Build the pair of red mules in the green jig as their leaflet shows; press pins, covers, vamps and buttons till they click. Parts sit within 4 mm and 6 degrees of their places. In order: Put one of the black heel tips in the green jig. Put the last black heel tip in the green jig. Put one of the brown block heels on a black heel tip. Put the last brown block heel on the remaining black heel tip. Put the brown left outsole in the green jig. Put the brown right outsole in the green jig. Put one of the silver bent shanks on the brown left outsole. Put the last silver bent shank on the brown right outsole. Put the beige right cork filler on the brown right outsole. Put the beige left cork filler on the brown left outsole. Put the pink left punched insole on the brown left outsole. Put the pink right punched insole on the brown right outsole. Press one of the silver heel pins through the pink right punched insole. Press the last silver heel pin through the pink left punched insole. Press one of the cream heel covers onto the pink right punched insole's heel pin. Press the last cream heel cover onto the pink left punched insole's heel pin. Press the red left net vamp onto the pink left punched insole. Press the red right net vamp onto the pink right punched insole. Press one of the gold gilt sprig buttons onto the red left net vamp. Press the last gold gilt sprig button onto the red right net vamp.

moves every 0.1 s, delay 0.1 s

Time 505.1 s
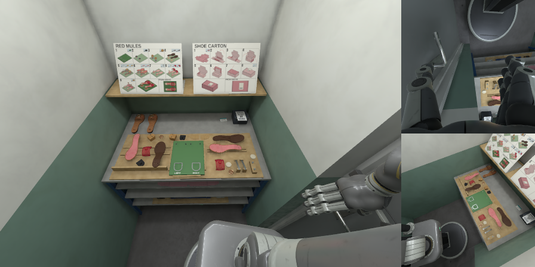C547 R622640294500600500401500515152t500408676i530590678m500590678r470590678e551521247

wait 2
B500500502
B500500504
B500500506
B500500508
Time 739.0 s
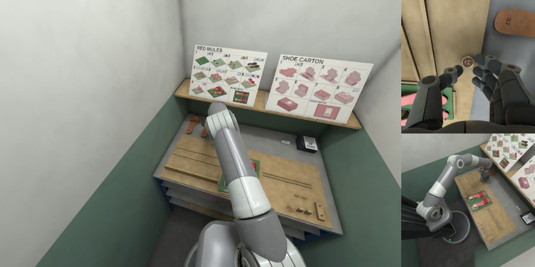C547 R528706430500600500527500596021t500476676i530521678m500521678r470521678e520589344

hold
hold
R500506500
R500512500
R501517500
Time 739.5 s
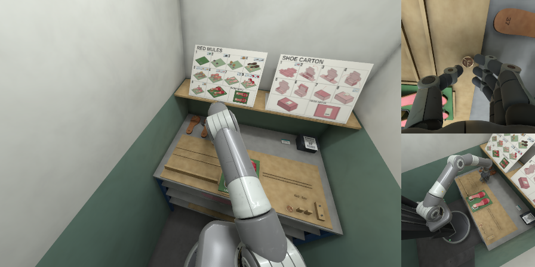C547 R528708430500600500527500596021t500476676i530521678m500521678r470521678e521591345

R501517500
R500515499
R500510500
R500505500
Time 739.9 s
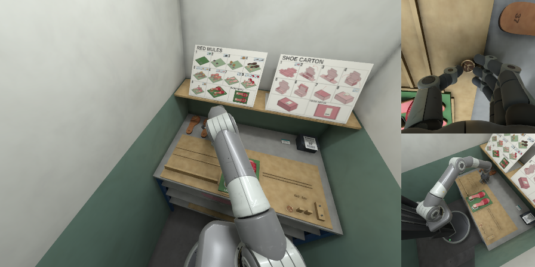C547 R528715430500600500527500596021t500476676i530521678m500521678r470521678e521595346

hold
Rt500504500i500497500m500497500r500495500
Rt500505500i500496500m500496500
Ri500496500r500494500
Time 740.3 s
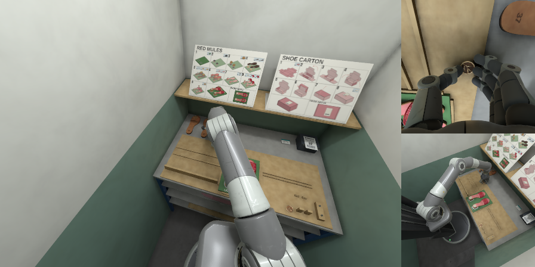C547 R528715430500600500527500596020t500477676i530520678m500520678r470519678e521595346

Rt500505500i500496500m500495500r500494500
Rt500505500i500496500m500495500
Rt500505500i500496500m500495500
Rt500502499i500501500m500499499r500499499
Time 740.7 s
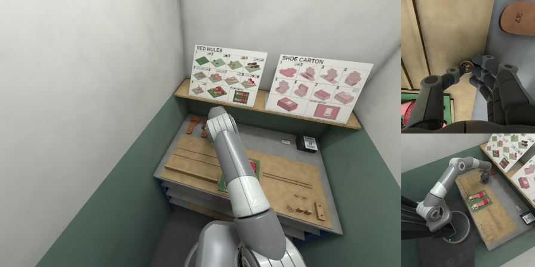C547 R528715430500600500527500596013t500481676i530515678m500518679r470513678e521595346

Rt500505498i500500499m500497499r500498499
Rt500508496i500498499m500495498r500497498
Rr500497499
hold
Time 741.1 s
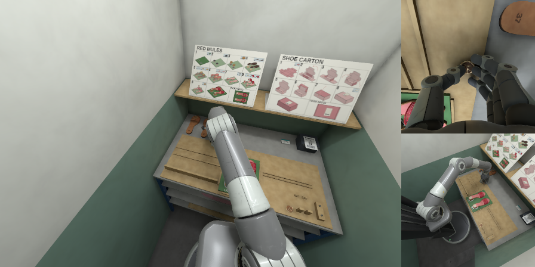C547 R528715430500600500527500596013t500482676i530513677m500519679r470511677e521595346

Rt500508497
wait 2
R501493500500499500500
R502483497500498500500
R508473487501495500500
